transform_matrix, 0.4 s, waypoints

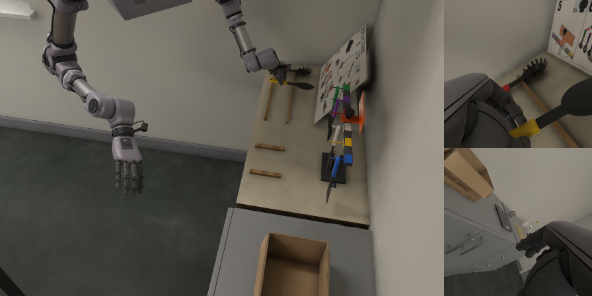R 368 -283 223, 33 -40 -85, 94 4 35, 96, tips 15 -12 123, 26 105 124, 5 106 125, -16 106 122, -40 102 103. L 36 553 60, 11 16 -98, 66 -75 -4, 12, tips 15 -35 123, 22 -62 125, 5 -62 124, -12 -42 56, -28 -40 52. Base. Camera 1154 -419 1148, -60 35 -72, 51 86 -1
right matrix: 0.101 0.937 0.335 0.368 0.916 0.044 -0.399 -0.283 -0.389 0.347 -0.853 0.223; gripper: 0.096; thumb: 0.015 -0.012 0.123; index: 0.026 0.105 0.124; middle: 0.005 0.106 0.125; ring: -0.016 0.106 0.122; little: -0.040 0.102 0.103
left matrix: 0.744 0.658 0.112 0.036 0.641 -0.751 0.156 0.553 0.187 -0.045 -0.981 0.060; gripper: 0.012; thumb: 0.015 -0.035 0.123; index: 0.022 -0.062 0.125; middle: 0.005 -0.062 0.124; ring: -0.012 -0.042 0.056; little: -0.028 -0.040 0.052
base: 0.000 0.000 0.000

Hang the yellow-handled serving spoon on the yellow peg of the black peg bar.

right matrix: 0.101 0.937 0.335 0.368 0.916 0.044 -0.400 -0.283 -0.389 0.347 -0.853 0.223
left matrix: 0.944 0.285 0.166 0.101 0.243 -0.941 0.236 0.526 0.224 -0.182 -0.958 0.090; gripper: 0.000; thumb: 0.020 -0.068 0.106; index: 0.020 -0.043 0.117; middle: 0.005 -0.044 0.116; little: -0.027 -0.040 0.051
